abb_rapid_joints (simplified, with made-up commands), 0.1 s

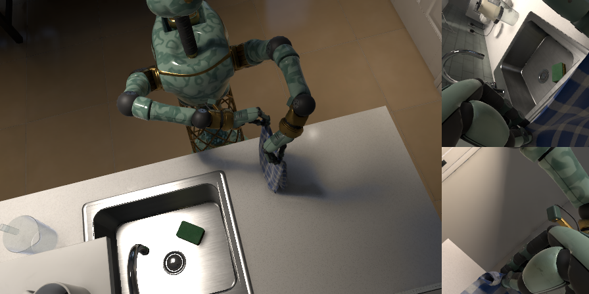R joints 132 10 68 91 7 -15 -60, 356 165 1170, 8 55 -83, 10 83 56, 0, tips 11 33 105, 18 41 105, 5 43 105. L joints 147 17 13 57 12 -71 -88, 481 169 1171, 27 7 -96, -20 98 2, 0, tips 12 -28 104, 18 -40 105, 3 -39 106. Torso joints 706. Camera 874 36 2182, -42 -1 -91, 21 97 -11
T_ROB_R: MoveAbsJ [131.6,10.0,68.1,91.4,6.9,-15.2,-60.0], v10, fine, tool0;
T_ROB_R: g_MoveTo 0.0;
T_ROB_R: Set_thumb [10.7,33.2,104.6];
T_ROB_R: Set_index [17.7,40.9,104.6];
T_ROB_R: Set_middle [4.5,43.3,105.5];
T_ROB_L: MoveAbsJ [147.0,17.1,13.4,56.6,11.8,-71.3,-87.6], v10, fine, tool0;
T_ROB_L: g_MoveTo 0.0;
T_ROB_L: Set_thumb [12.4,-28.5,104.2];
T_ROB_L: Set_index [17.7,-40.4,105.0];
T_ROB_L: Set_middle [3.3,-38.6,106.0];
Set_torso [705.8];

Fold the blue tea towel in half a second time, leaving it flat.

T_ROB_R: MoveAbsJ [124.3,7.3,75.1,89.7,6.1,-7.3,-63.7], v300, fine, tool0;
T_ROB_R: Set_thumb [17.3,66.0,85.4];
T_ROB_R: Set_index [15.7,21.6,93.3];
T_ROB_R: Set_middle [4.2,31.6,99.1];
T_ROB_L: MoveAbsJ [150.5,20.8,11.5,58.2,9.6,-70.3,-90.3], v200, fine, tool0;
T_ROB_L: g_MoveTo 0.6;
T_ROB_L: Set_thumb [17.4,-61.5,87.2];
T_ROB_L: Set_index [14.9,-18.1,91.8];
T_ROB_L: Set_middle [5.1,-27.3,98.6];
